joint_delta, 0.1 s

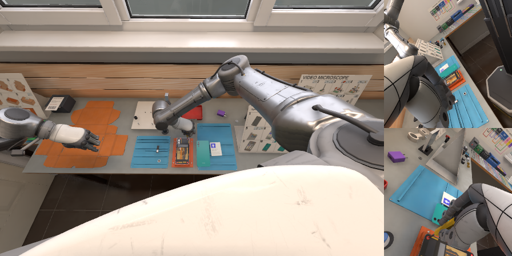R joints 67 23 -101 92 84 -96 -156, 488 -112 113, -3 -1 -100, -44 -90 2, 4, tips 17 38 134, 26 59 135, 8 58 135, -11 38 70. L joints 53 79 -88 96 -38 57 67, 451 300 273, -6 -16 -98, 31 94 -17, 0, tips 23 -48 87, 19 -52 135, 6 -47 80, -11 -44 71. Torso joints 910. Base. Head -18 60. Camera 119 -18 829, 47 -16 -87, -31 -95 0

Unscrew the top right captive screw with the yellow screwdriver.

R500503509498512497512496t503517494i498491496m499490495r500500500 L500500500501500500500500t500500500i499500500m500500500r500500500 B500500500 E501500
